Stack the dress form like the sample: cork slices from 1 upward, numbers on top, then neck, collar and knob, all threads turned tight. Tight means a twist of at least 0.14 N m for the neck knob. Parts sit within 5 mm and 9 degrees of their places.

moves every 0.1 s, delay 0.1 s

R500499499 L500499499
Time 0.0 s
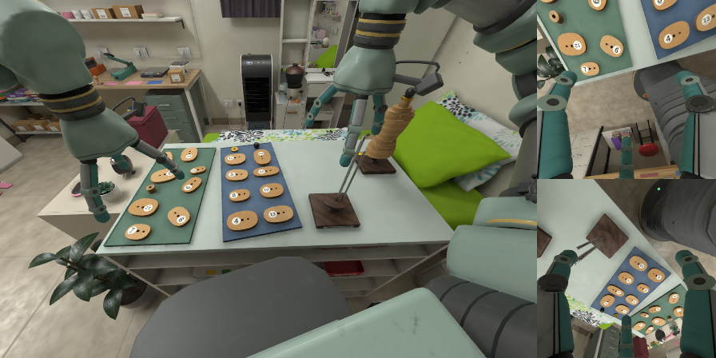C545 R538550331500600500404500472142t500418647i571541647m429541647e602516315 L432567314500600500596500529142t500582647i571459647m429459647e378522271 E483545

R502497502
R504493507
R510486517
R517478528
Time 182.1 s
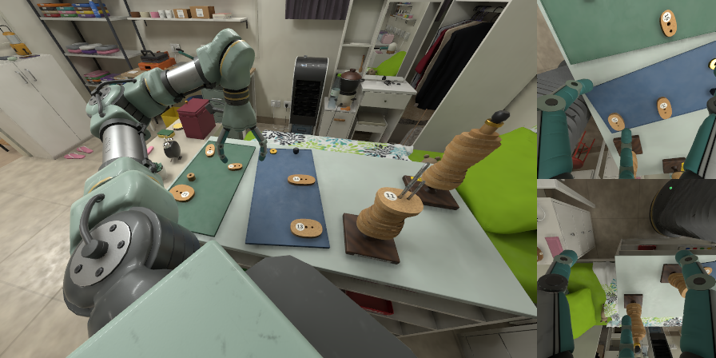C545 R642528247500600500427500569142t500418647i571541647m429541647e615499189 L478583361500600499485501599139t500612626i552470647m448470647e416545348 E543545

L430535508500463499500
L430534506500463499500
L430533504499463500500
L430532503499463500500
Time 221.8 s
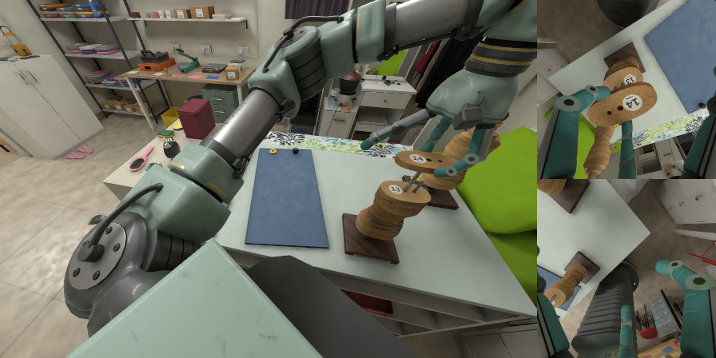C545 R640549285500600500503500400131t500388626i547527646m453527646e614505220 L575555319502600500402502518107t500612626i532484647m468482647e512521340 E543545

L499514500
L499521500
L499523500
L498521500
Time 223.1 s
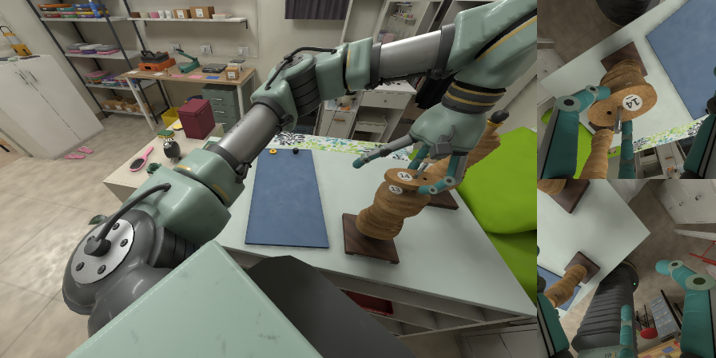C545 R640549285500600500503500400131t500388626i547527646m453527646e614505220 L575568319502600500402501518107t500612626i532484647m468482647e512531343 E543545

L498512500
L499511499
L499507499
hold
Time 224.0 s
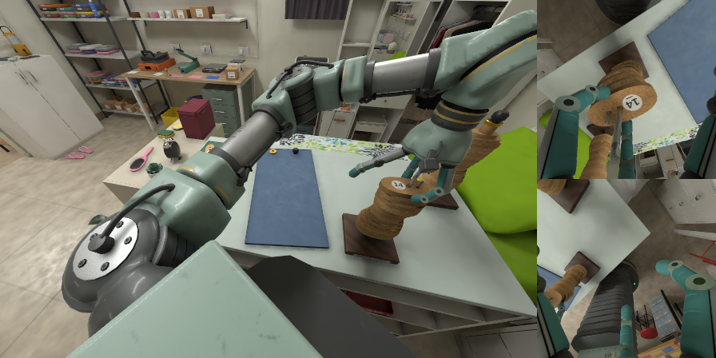C545 R640549285500600500503500400131t500388626i547527646m453527646e614505220 L575574318502600500402501518108t500612626i533483647m467482647e512535344 E543545

Li511494499m490495499
Li499499499m501501499
Li495502499m506503499
Li494502500
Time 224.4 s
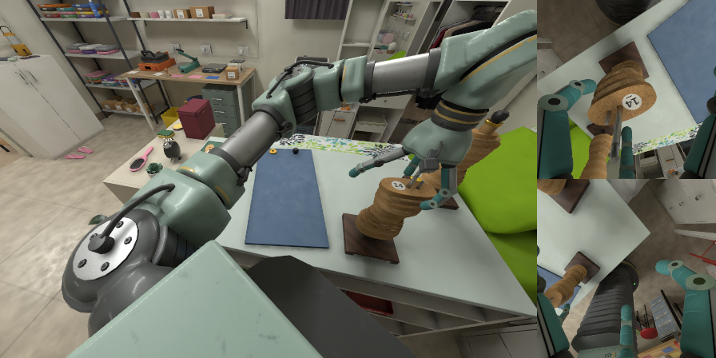C545 R640549285500600500503500400131t500388626i547527646m453527646e614505220 L575574318502600500402502518133t500612626i549473647m451473647e512535344 E543545

Li496502500m504502500
hold
hold
Li499500500
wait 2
L494494501
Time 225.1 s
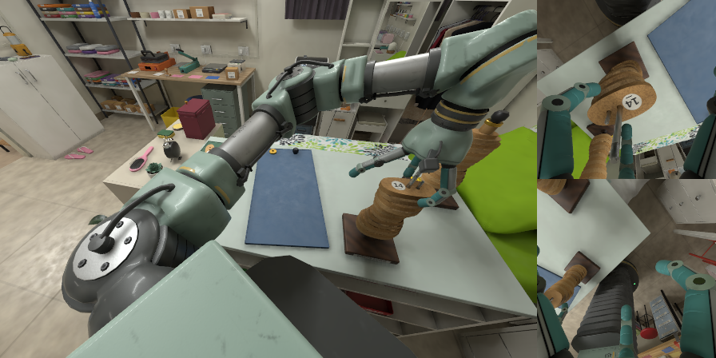C545 R640549285500600500503500400131t500388626i547527646m453527646e614505220 L575574318502600500402502518124t500612626i542476647m458476647e512535344 E543545

L488489502
L477480505
L466475509500501500500
L452474518500502500500
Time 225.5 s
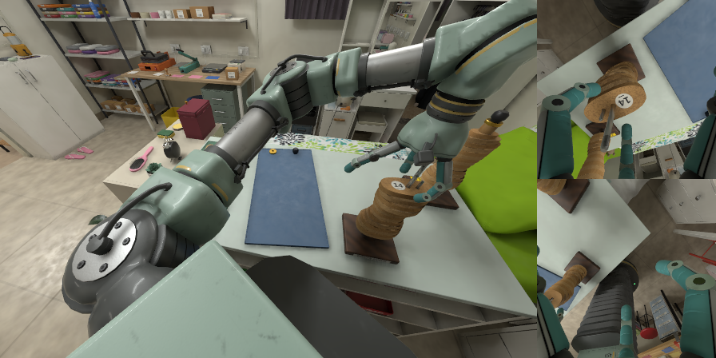C545 R640549285499600500503500400131t500388626i547527646m453527646e614505220 L570570320502600500402502518124t500612626i542476647m458476647e509533346 E543545

L440478525500504500500
L434488534500507501500
L432497539499510502500
L435506543499513502500
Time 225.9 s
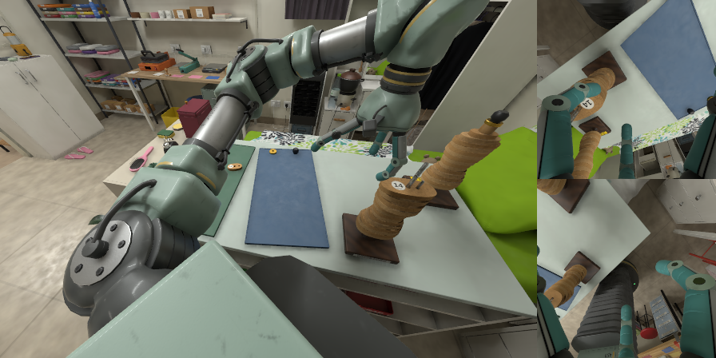C545 R640549285500600500503500400131t500388626i547527646m453527646e614505220 L550563329502600500403501524124t500612626i542476647m458476647e491529353 E543545

L437511544499516502500
L439515545500517502500
L441517546500517502500
L442519547501517502500
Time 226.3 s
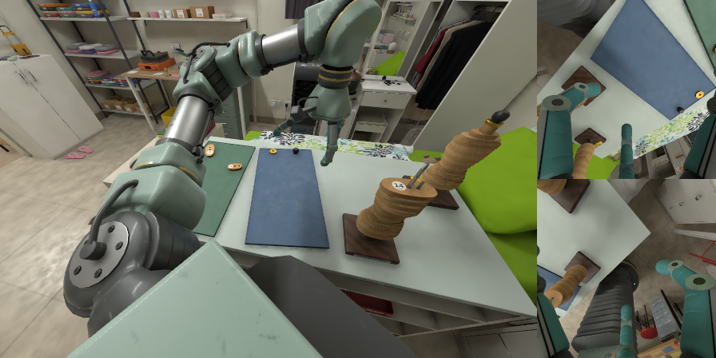C545 R640549285500600500503500400131t500388626i547527646m453527646e615505220 L528568346500600499409500542124t500612626i542476647m458476647e466530358 E543545

L443520548501517502500
L444521548501518501500
L445521548502518501500
L445522548502518501500
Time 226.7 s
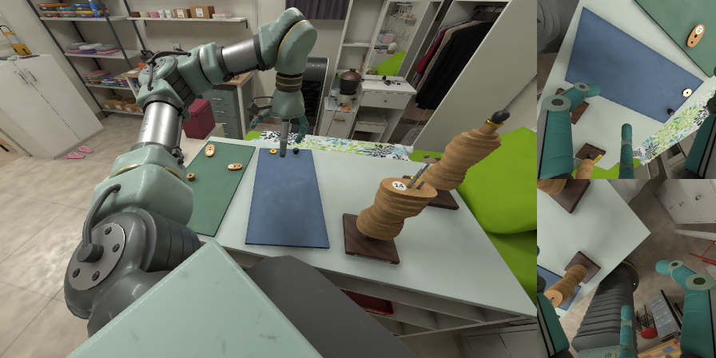C545 R640549285500600500503500400131t500388626i547527646m453527646e615505220 L508575363498600500420499561124t500612626i542476647m458476647e444534357 E543545

L445522548503517502500
L445522549503517502500
L446522548504518502500
L446522548504518502500
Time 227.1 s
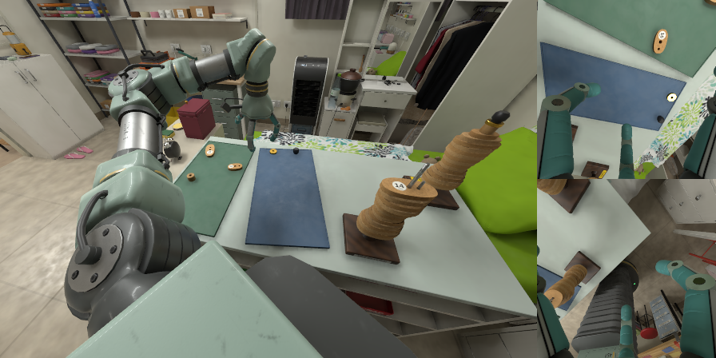C545 R640549285500600500503500400131t500388626i547527646m453527646e615505220 L489584381497600503435496576123t500612626i542476647m458476647e428539353 E543545

L446521548505518502500
L445521548505518502500
L445521548506518502500
L445522548506518502500
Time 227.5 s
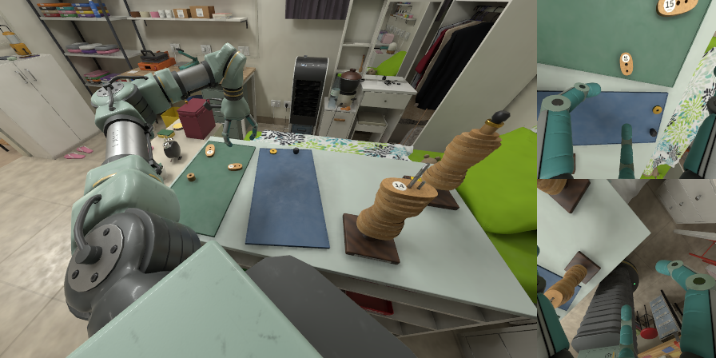C545 R640549285500600500503500400131t500388626i547527646m453527646e615505220 L469592399496600508454491588123t500612626i542476647m458476647e419544350 E543545

L445522547506517502500
L445522547506517502500
L445523546506515502500
L446525545506512502500
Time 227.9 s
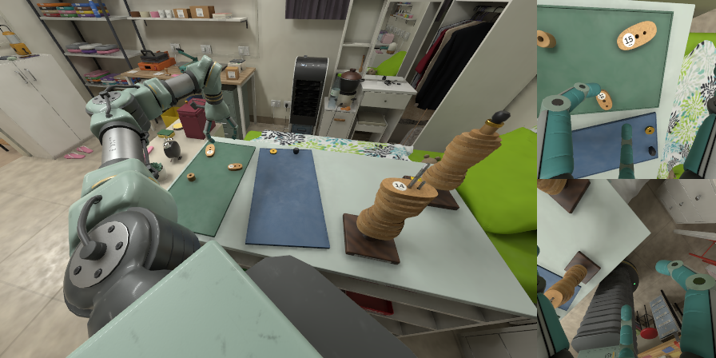C545 R640549285500600500503500400131t500388626i547527646m453527646e615505220 L449601417497599515474485595123t500612626i542476647m458476647e415548348 E543545

L448527543505508502500
L455528537503505501500
L465528530
L478523519
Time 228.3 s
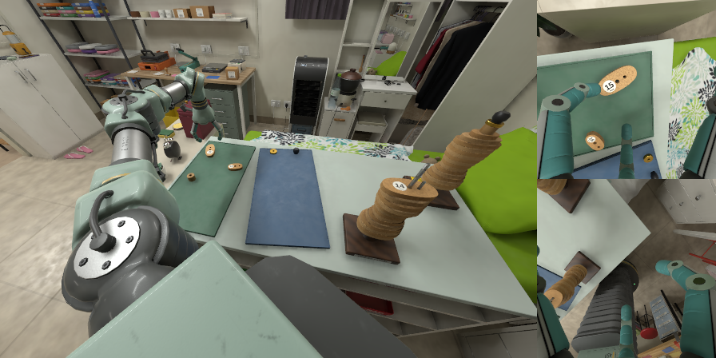C545 R640549285500600500503500400131t500388626i547527646m453527646e615505220 L431611432497598519483481597123t500612626i542476647m458476647e419550350 E543545

L489517510
L496509503
hold
hold
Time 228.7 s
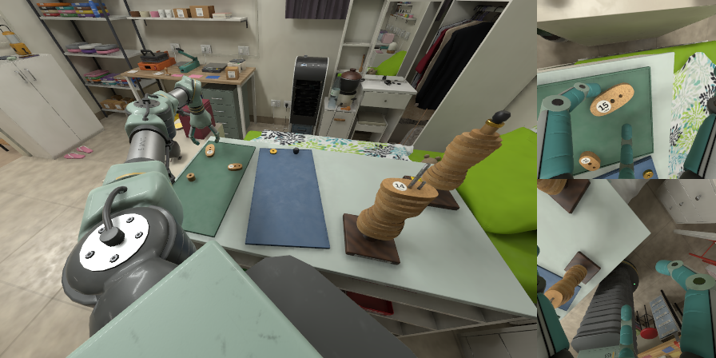C545 R640549285500600500503500400131t500388626i547527646m453527646e615505220 L426618436497598520484480597123t500612626i542476647m458476647e427554354 E543545

L501498498501500500500
hold
hold
hold
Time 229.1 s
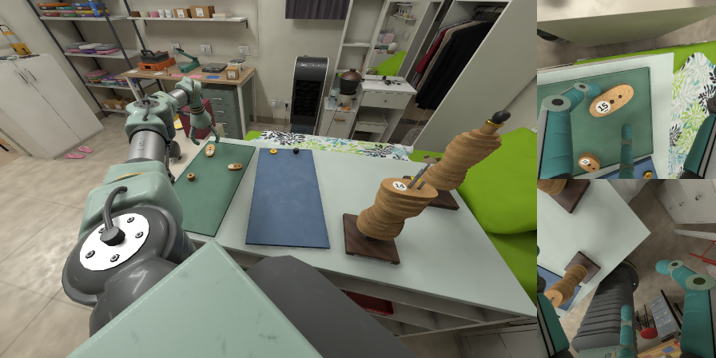C545 R640549285500600500503500400131t500388626i547527646m453527646e615505220 L427618437497598521484479596123t500612626i542476647m458476647e427554354 E543545

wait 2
L501497497
L502497496
L503497496
L502497496
hold
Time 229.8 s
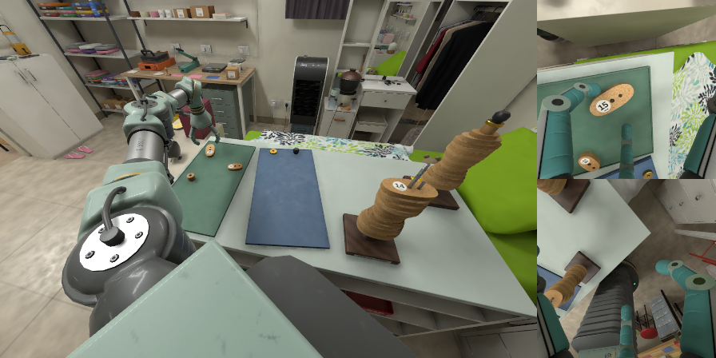C545 R640549285500600500503500400131t500388626i547527646m453527646e615505220 L427618436497598521484479596123t500612626i542476647m458476647e426554353 E543545

hold
hold
L501507498
L501517498
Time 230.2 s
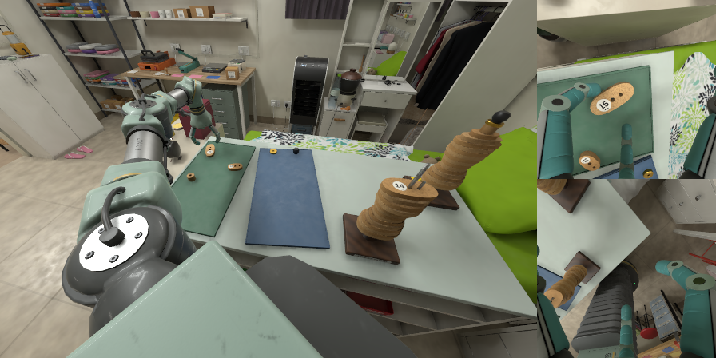C545 R640549285500600500503500400131t500388626i547527646m453527646e615505220 L427617436497598521484479596123t500612626i542476647m458476647e425554353 E543545

L501525499
L501525499
L501519498
L500512498
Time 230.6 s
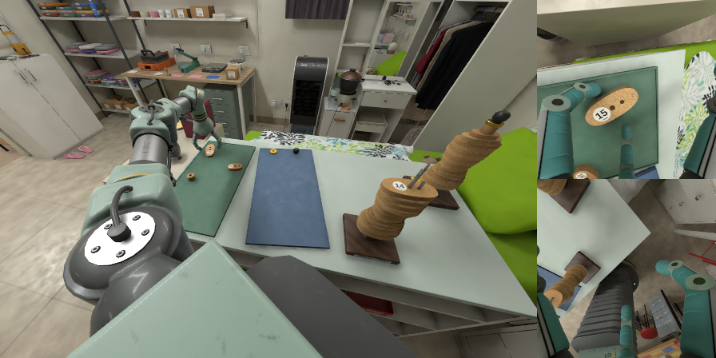C545 R640549285500600500503500400131t500388626i547527646m453527646e615505220 L428626436497598520484479596123t500612626i542476647m458476647e427558354 E543545

L500505497
hold
hold
hold
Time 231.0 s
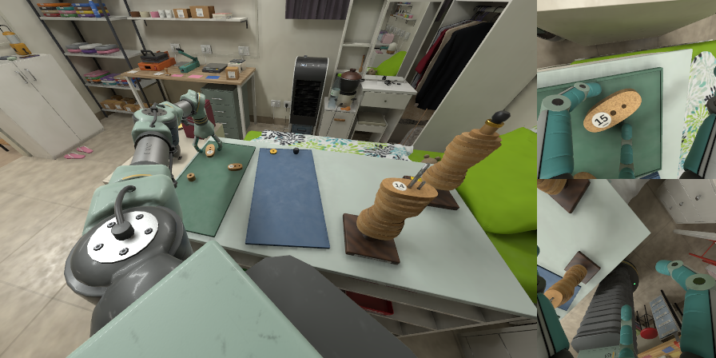C545 R640549285500600500503500400131t500388626i547527646m453527646e615505220 L427629436497598521484479596123t500612626i542477647m458476647e428559354 E543545

Lm508504500
Li486507500m514507501
Li486507501
L501499499500500500500
Li493504500m504502500
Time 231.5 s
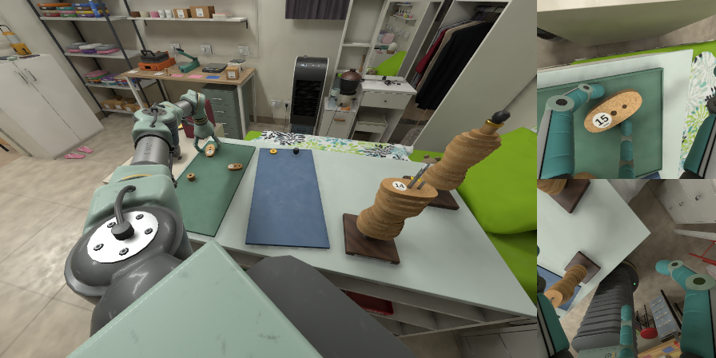C545 R640549285500600500503500400131t500388626i547527646m453527646e615505220 L427629436497598520484479596110t500612626i535480647m468481647e428559354 E543545

Li494503500
Li493503499
Li492503499
Li492503499
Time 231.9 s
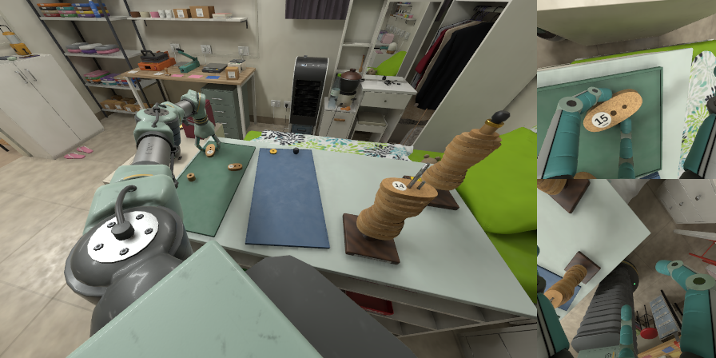C545 R640549285500600500503500400131t500388626i547527646m453527646e615505220 L428629436497598520484480597102t500612626i528485648m471482647e429560355 E543545

L500498498
Li494501500m503502500
Li495500499
Li496499499m504502499
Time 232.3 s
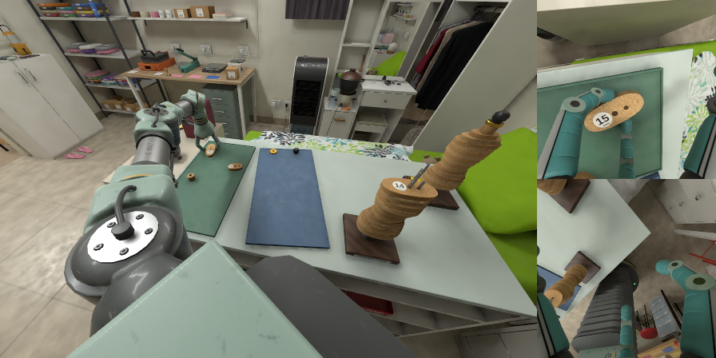C545 R640549285500600500503500400131t500388626i547527646m453527646e615505220 L427629436497598520484480597101t500612626i525486648m469482648e428559354 E543545

L500497498
L501492498
L502484496i495500499
L506471493
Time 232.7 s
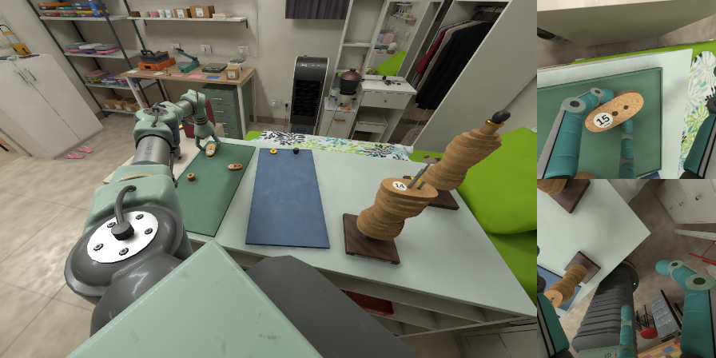C545 R640549285500600500503500400131t500388626i547527646m453527646e615505220 L428628436497598520484480597101t500612626i525485648m469483648e428559354 E543545

L512459488500502500500
L524451480500504500500
L535448472500508500500
L546452465500513500500
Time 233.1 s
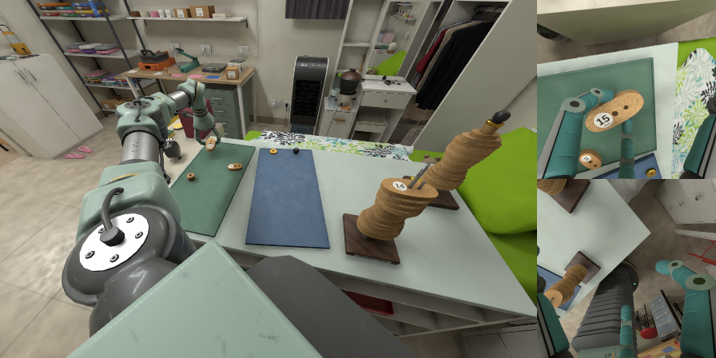C545 R640548285500600500503500400131t500388626i547527646m453527646e615505220 L432616433497598520486479597101t500612626i525485648m469484648e421553351 E543545

L552457461500518500500
L557462458500521500500
L559465456500524500500e497489497
L560467456499525500500
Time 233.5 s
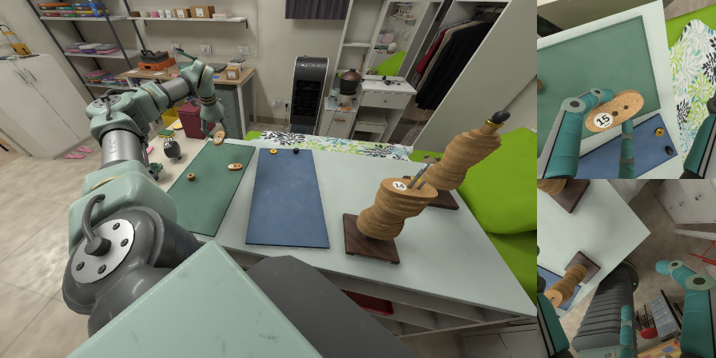C545 R640549285500600500503500400131t500388626i547527646m453527646e615505220 L449601421501598521504479598101t500612626i525485648m469484648e413549347 E543545

L560467455499526500500
L560467456499525500500
L559467456499525500500
L559467456499525500500
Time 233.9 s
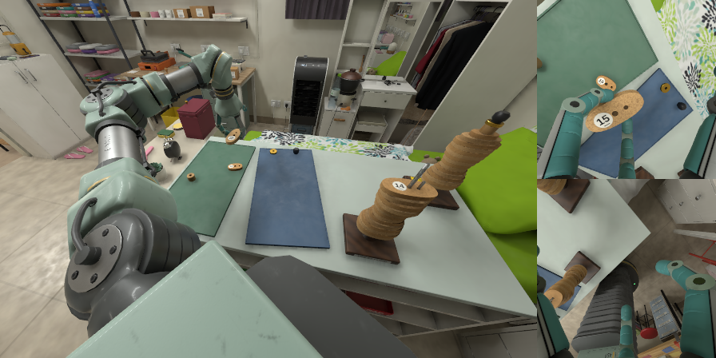C545 R640549285500600500503500400131t500388626i547527646m453527646e615505220 L470590405507598520534479592101t500612626i525485648m469484648e414545347 E543545

L559468456499525500500
L559467456500525499500
L559467456500525499500
L558466456499525499500e538474511
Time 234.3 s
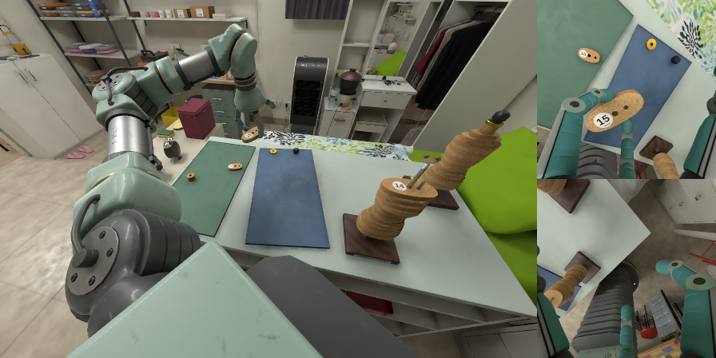C545 R640549285500600500503500400131t500388626i547527646m453527646e615505220 L491578390512598517560479577101t500612626i525485648m469484648e423539351 E543545

L558466456499525500500
L558466456500525500500
L558467456500525500500
L558467455500525500500
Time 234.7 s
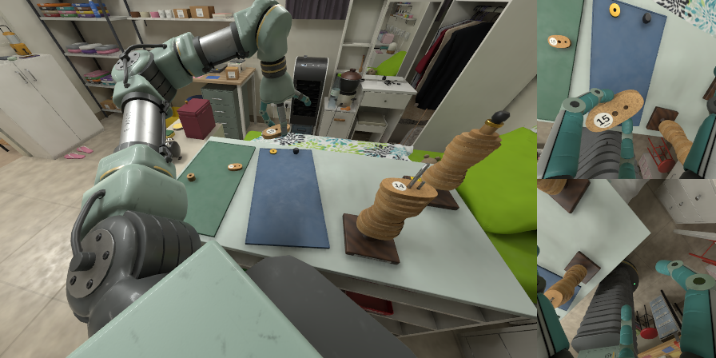C545 R640549285500600500503500400131t500388626i547527646m453527646e615505220 L512567375517598512581479555101t500612626i525485648m469484648e436530354 E543545

L558467455499525500500
L558467455500525499500
L558469455500525499500
L558471454500526499500
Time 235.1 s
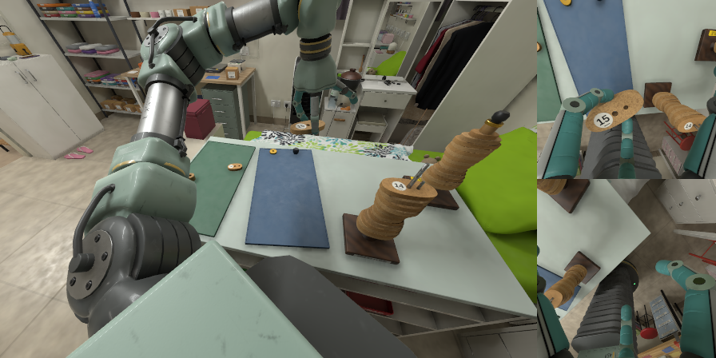C545 R640549285500600500503500400131t500388626i547527646m453527646e615505220 L533556359519598506594480528101t500612626i525485648m469484648e455520355 E543545

L558473453500525500500
L558476452500524500500
L559479451500522499500
L559486450499518499500
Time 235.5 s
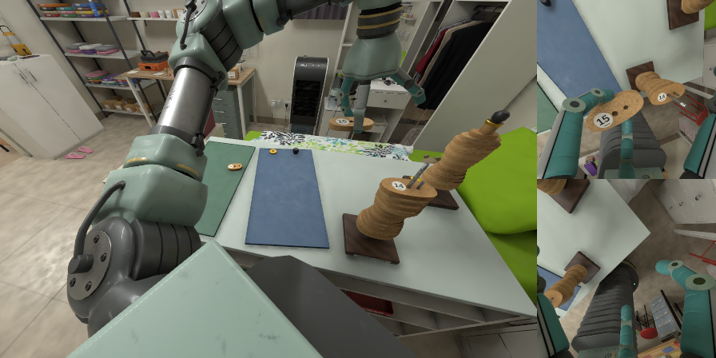C545 R640549285500600500503500400131t500388626i547527646m453527646e615505220 L554546342520598500598480498101t500612626i525485648m469484648e476511350 E543545

L558492450500513499500
L551502454500508500500
L542509461
L529512472
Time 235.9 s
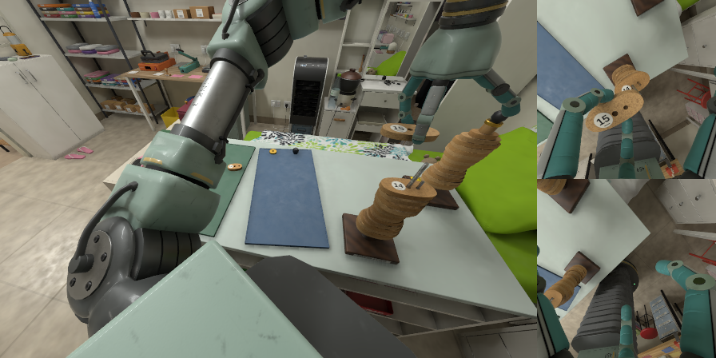C545 R640549285500600500503500400131t500388626i547527646m453527646e614505220 L575543325520598496596480479101t500612626i525485648m469484648e497507341 E543545

L518510483
L508505492
L502502497
L499500499500500499500
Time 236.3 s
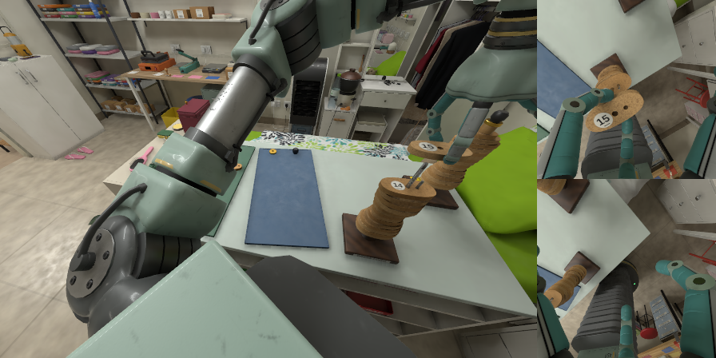C545 R640549285500600500503500400131t500388626i547527646m453527646e614505220 L583547317520598496596480478101t500612626i525485648m469484648e506509337 E543545

hold
hold
hold
hold
L497499500
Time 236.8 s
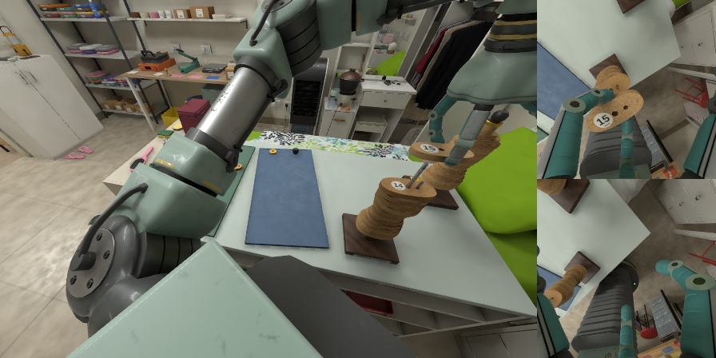C545 R640549285500600500503500400131t500388626i547527646m453527646e614505220 L584547317520598496595479478101t500612626i525485648m469484648e506509337 E543545

L496499501
L496500501
L497499501
hold
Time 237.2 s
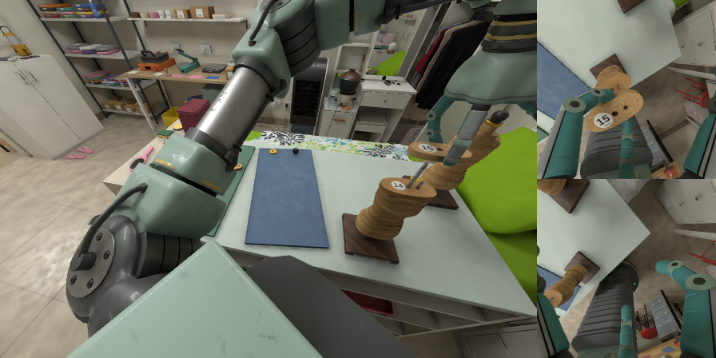C545 R640549285500600500503500400131t500388626i547527646m453527646e614505220 L583548317520598496595479478101t500612626i525485648m469484648e506510337 E543545

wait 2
Li496503498m505501499
Li492505497m515506498
Li489507495
Li486506495
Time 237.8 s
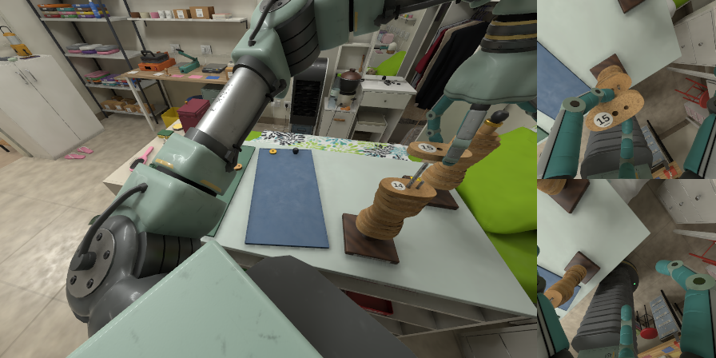C545 R640549285500600500503500400131t500388626i547527646m453527646e614505220 L583547317520598496595479479100t500612626i525487647m470484648e506510337 E543545

Li481504493
Li477501493
Li475497492
hold
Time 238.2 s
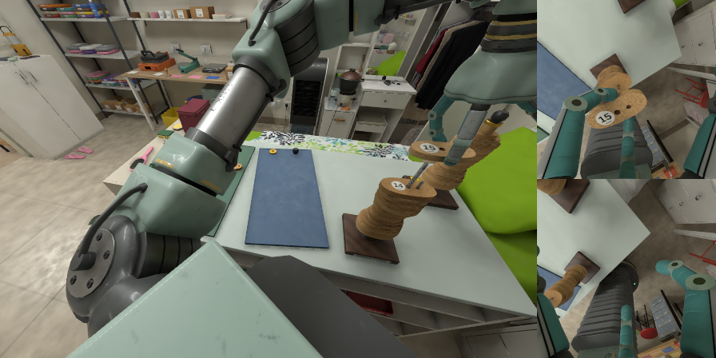C545 R640549285500600500503500400131t500388626i547527646m453527646e614505220 L583547317520598496595479478097t500612626i524491646m469487649e506510337 E543545

hold
L498501502498498503500
L497503504495497505500
L497505505494496507500
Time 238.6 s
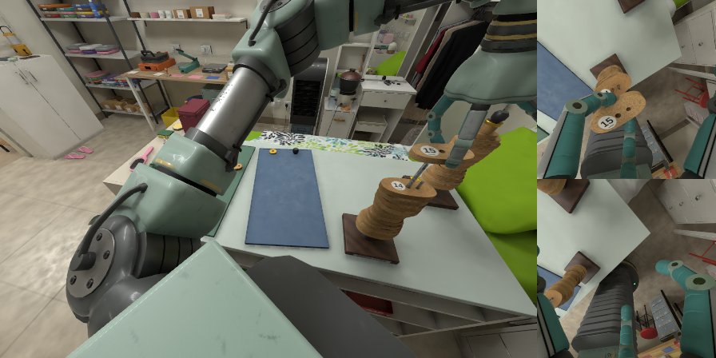C545 R640549285500600500503500400131t500388626i547527646m453527646e614505220 L583548317520598495596480479099t500612626i519486646m465487650e506510337 E543545

L498506504494496507500
L498508502496497505500
L498509501
L498510500
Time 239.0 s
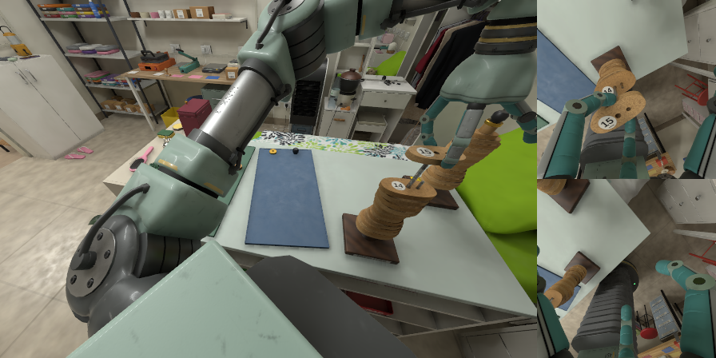C545 R640549285500600500503500400131t500388626i547527646m453527646e614505220 L582550319512599489598487485099t500612626i519486646m465487650e508511336 E543545

L498509500
L498508500
L498506500500500500500
hold
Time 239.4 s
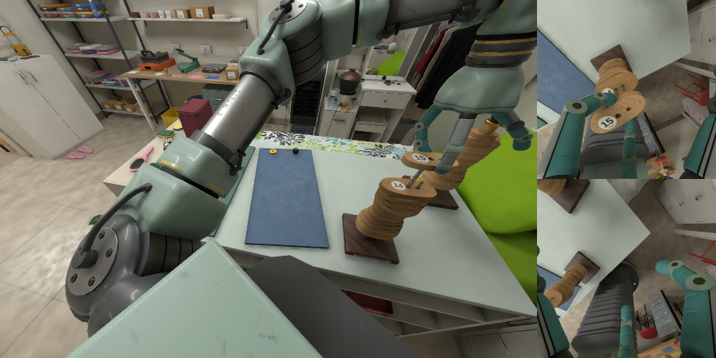C545 R640549285500600500503500400131t500388626i547527646m453527646e614505220 L582554319511599489598487485099t500612626i519486646m465488650e508513338 E543545

hold
Li506502502
Li510504503
Li512504503
